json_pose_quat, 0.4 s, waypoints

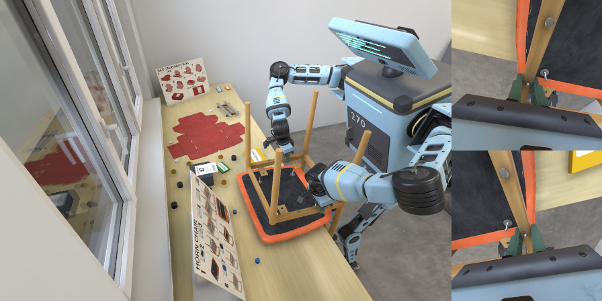R 376 -150 108, -24 0 -97, 0 -100 0, 18. L 376 180 109, -23 0 -97, 0 -100 0, 18. Base. Camera 854 724 945, -14 -77 -62, -97 23 -6
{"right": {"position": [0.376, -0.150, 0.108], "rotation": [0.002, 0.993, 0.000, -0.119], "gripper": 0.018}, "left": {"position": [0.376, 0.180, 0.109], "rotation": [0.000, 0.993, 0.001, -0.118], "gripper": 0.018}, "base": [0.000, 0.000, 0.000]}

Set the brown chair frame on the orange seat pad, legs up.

{"right": {"position": [0.396, -0.148, 0.100], "rotation": [0.002, 0.993, -0.001, -0.119], "gripper": 0.000}, "left": {"position": [0.393, 0.182, 0.099], "rotation": [0.001, 0.993, 0.006, -0.118], "gripper": 0.000}}
